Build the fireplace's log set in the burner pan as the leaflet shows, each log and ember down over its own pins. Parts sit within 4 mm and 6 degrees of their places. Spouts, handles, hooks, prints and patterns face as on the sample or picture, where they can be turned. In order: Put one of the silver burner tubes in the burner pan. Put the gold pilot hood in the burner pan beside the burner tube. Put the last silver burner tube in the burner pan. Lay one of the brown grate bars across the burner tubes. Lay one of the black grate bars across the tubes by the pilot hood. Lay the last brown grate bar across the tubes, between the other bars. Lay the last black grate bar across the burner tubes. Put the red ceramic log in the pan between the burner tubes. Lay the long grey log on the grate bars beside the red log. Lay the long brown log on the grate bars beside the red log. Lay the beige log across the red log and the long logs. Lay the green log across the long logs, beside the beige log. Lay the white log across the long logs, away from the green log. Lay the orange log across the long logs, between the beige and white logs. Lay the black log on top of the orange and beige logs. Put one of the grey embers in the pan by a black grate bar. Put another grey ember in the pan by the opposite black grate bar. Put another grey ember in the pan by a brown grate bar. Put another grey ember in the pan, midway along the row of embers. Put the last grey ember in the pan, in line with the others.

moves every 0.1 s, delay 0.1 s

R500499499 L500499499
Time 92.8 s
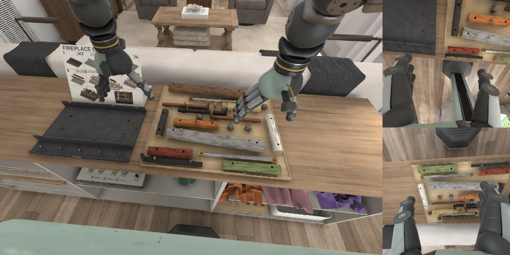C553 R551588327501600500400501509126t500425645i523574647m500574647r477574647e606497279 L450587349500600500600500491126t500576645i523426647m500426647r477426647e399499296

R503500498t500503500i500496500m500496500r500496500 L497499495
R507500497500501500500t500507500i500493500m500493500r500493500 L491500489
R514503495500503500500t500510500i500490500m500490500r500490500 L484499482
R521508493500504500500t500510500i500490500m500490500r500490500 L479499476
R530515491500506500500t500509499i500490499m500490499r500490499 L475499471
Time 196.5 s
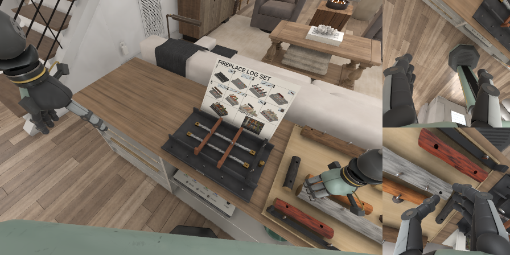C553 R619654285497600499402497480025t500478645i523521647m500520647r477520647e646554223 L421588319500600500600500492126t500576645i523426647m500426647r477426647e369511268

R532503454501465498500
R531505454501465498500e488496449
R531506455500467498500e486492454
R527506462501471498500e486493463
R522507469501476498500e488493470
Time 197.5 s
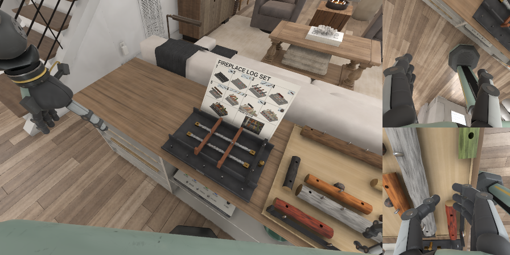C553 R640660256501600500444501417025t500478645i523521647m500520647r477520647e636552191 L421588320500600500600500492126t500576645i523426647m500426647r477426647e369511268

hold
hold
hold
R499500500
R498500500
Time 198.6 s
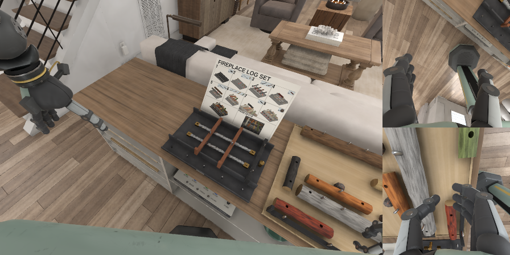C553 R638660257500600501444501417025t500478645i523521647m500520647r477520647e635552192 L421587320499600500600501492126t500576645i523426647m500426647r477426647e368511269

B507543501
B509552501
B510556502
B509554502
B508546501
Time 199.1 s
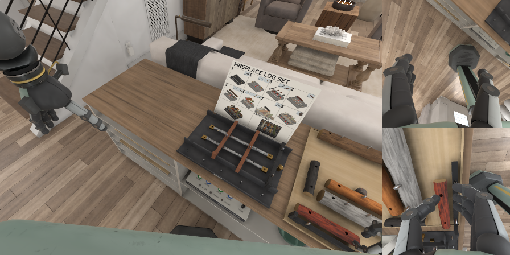C553 R640659256501600500444501417025t500478645i523521647m500520647r477520647e638552191 L422588320500600500600500492126t500576645i523426647m500426647r477426647e371511268

B506534500
B503519501
hold
hold
hold
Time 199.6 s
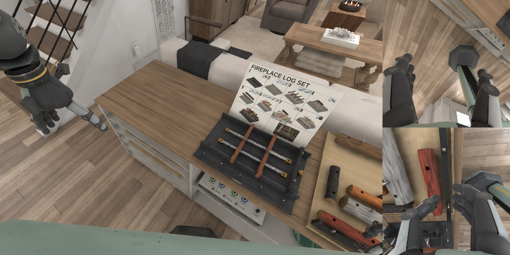C553 R640659256501600500444501417025t500478645i523521647m500520647r477520647e638552191 L422588319500600500600500492126t500576645i523426647m500426647r477426647e371511268

hold
hold
hold
hold
hold
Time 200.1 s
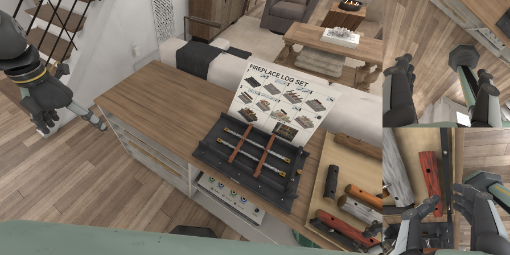C553 R639659256501600500444501417025t500478645i523521647m500520647r477520647e637552192 L422588320500600500600500492126t500576645i523426647m500426647r477426647e370511268

hold
R500502499t500501500i500498500m500499500
R499505498t500505499i500497499m500497499r500498500
R499507498t500501500i500498500m500498500r500499500
R500507497i500499500r500498500
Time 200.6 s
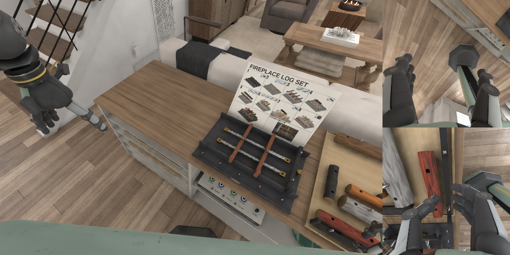C553 R639662256501600501444501417021t500480645i523519647m500519646r477520646e637552192 L421588320500600500600500492126t500576645i523426647m500426647r477426647e369511268

R500507497r500499500
R500506498
hold
R499500499
hold
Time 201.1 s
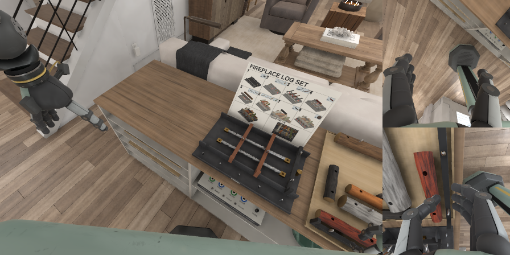C553 R639664256501600500444501417021t500480645i523518647m500518647r477519646e637552193 L421588320500600500600500492126t500576645i523426647m500426647r477426647e369511268

hold
R497505498
R496511497
R496516497
R497519498
R499516499500500500500e503505509
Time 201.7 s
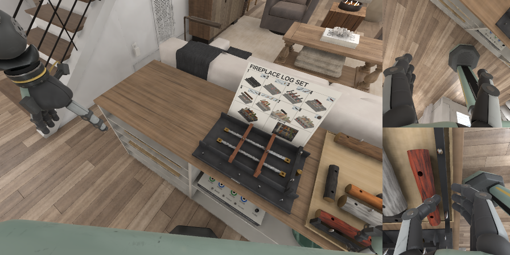C553 R638671255501600500444501417021t500480645i523518647m500518647r477519646e639553196 L421588320500600500600500492126t500576645i523426647m500426647r477426647e369511268

R499509499e502504503
R499503499
hold
hold
hold
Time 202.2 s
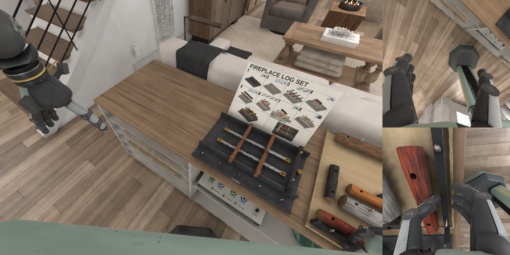C553 R638673255501600500444501417021t500479645i523518647m500518647r477519646e639553197 L421587320500600500600500492126t500576645i523426647m500426647r477426647e369511268

R501501501t500499500i500502500m500502500r500502500
R501501502t500495500i500505500m500505500r500504500
R501501502t500494500r500504500
Rt500494500m500503500
R501500501t500494500
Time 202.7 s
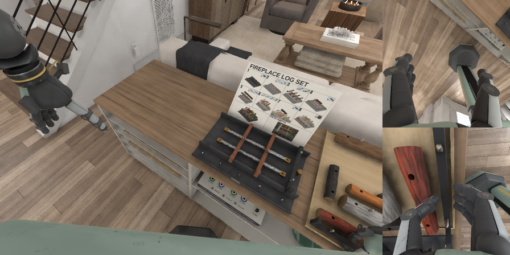C553 R638674255501600500444501417029t500476645i523523647m500523647r477522647e640553198 L421587320500600500600500492126t500576645i523426647m500426647r477426647e369511268

hold
R500500500
hold
hold
Rt500499501
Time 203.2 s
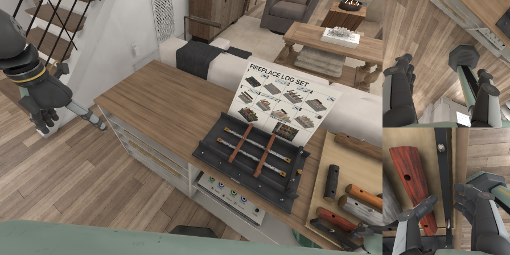C553 R638674256501600500444501417033t500473645i523523647m500523647r477523647e640553198 L421587320500600500600500492126t500576645i523426647m500426647r477426647e369511268

Ri500497500m500498500r500498500
R499501499t500504500i500495500m500496500r500496500
R499503499t500505500m500496500
R500504500t500506500
R500504499t500501500r500499500
Rt500505498i500497499m500497499r500497499
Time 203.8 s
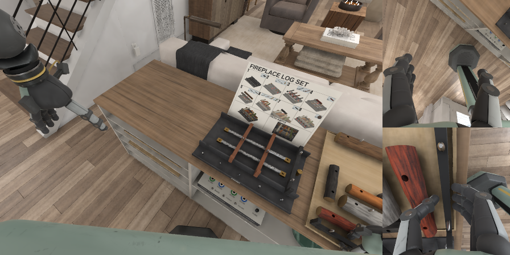C553 R638676255500600500444500417024t500477645i523518647m500519647r477519646e640554200 L421587320500600500600500492126t500576645i523426647m500426647r477426647e369511268

Rt500508497i500495498m500495498r500495498
R500500500t500510497m500495499r500495499
Rt500507498
Rt500496502i500502501m500501501r500502501
Rt500500501i500499500m500499500r500500501
Rt500512495i500493498m500493497r500494498
Rt500524488i500487495m500487495r500487495
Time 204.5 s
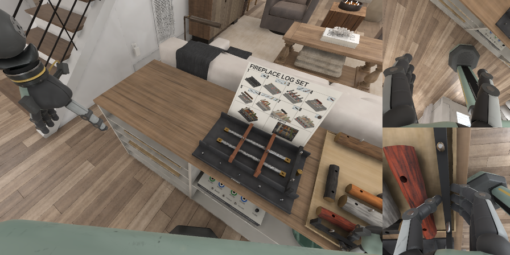C553 R638676256501600500444500417015t500483644i523516646m500515646r477516646e640554200 L421587320500600500600500492126t500576645i523426647m500426647r477426647e369511268

Rt500525486i500486494m500486494r500486494
Rt500524487i500485494m500485494r500486494
hold
hold
R500494499
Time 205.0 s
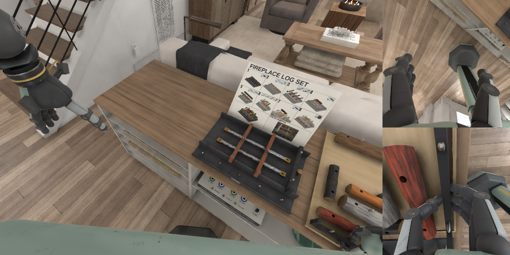C553 R638676256500600500444500417010t500486642i523514645m500514645r477514645e640554200 L421587320500600500600500492126t500576645i523426647m500426647r477426647e369511268

R499488500
R498479500
R497471502500499500500e494499486
R494464509500496500500
R489464519500494500500
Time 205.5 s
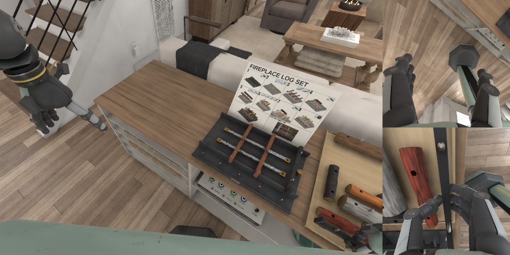C553 R637665258500600501446501416010t500486642i523514645m500514645r477514645e638553195 L421588320500600500600500492126t500576645i523426647m500426647r477426647e369511268

R483469530499491500500
R479474540500488500500
R477478545500486500500
R475480547500485501500
R473484546500485501500
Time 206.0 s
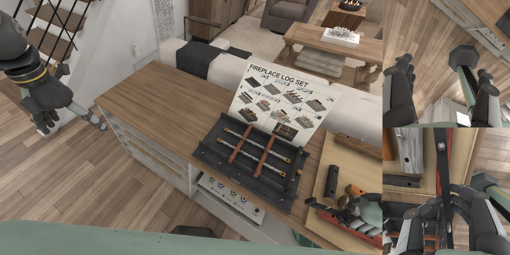C553 R625652281500600500469500405010t500486642i523514645m500514645r477514645e644553213 L421588320500600500600500492126t500576645i523426647m500426647r477426647e369511268

R472488544500485500500
R468493544500485500500
R464496543500485500500
R462498540500484500500
R461497539500484500500e490499560
